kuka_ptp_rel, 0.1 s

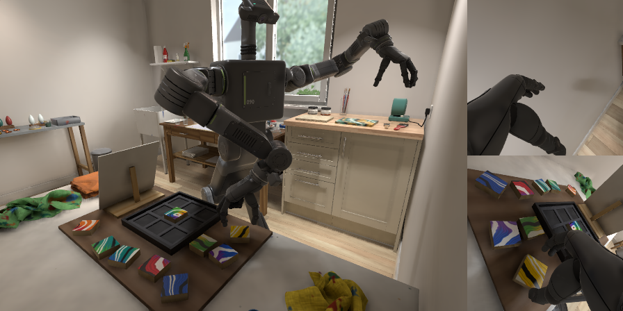R joints 90 34 -124 98 -92 92 5, 371 -271 69, 0 0 -100, -51 -86 0, 68, tips 15 5 124, 24 88 126, 6 88 125, -10 40 66, -22 39 60. L joints 21 100 9 119 94 -78 31, 363 398 430, 1 0 -100, -100 0 -1, 96, tips 15 12 123, 21 -106 124, 4 -106 125, -13 -107 122, -28 -104 102. Torso joints 369. Base. Camera 898 -575 470, -83 46 -31, 49 87 -2

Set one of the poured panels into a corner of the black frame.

R: PTP_REL {A1 -0.34, A2 -0.15, A3 -0.07, A4 -0.34, A5 -0.18, A6 -0.24, A7 -0.04}
R: GRIP(68.0)
